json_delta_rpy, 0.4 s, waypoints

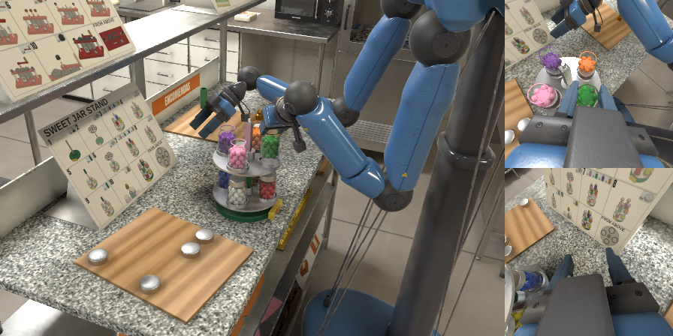R 639 -118 1004, 63 44 -64, 57 -82 0, 62. L 406 61 1110, 29 -68 -67, -92 -38 -1, 39. Base. Camera 359 1175 1623, 7 -87 -50, -99 -11 4

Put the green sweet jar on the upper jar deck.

{"right": {"position": {"x": -0.2, "y": 0.1, "z": 0.2}}, "left": {"position": {"x": 0.7, "y": 2.0, "z": -7.6}, "rotation": {"roll": 0.0, "pitch": 0.1, "yaw": 0.1}, "grip": 0.31}, "base": {"forward": 0.0, "left": -0.1, "turn_left": 0.0}}
